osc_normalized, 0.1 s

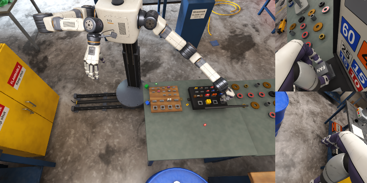R 520 17 1380, 0 0 -100, 100 0 0, 96, tips 15 -12 123, 21 106 124, 4 106 125, -13 107 122, -28 104 102. L 331 854 962, 9 2 -100, 28 -96 0, 12, tips 16 -28 124, 15 -64 125, 6 -45 63, -10 -43 56, -22 -42 51. Base. Camera 977 354 2019, -48 -14 -86, -21 98 -4

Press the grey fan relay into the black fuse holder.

[0.000, 0.000, 0.000, 0.000, 0.000, 0.000, -1.00, 0.000, 0.000, 0.000, 0.000, 0.000, 0.000, 0.000, 0.000, 0.000, 0.000, 0.000, 0.000, 0.000, 0.000, 0.000, 0.005, -0.002, -0.022, 0.000, 0.000, 0.000, 1.00, 0.000, 0.000, 0.000, 0.000, 0.000, 0.000, 0.000, 0.000, 0.000, 0.000, 0.000, 0.000, 0.000, 0.000, 0.000, 0.000, 0.000, 0.000]
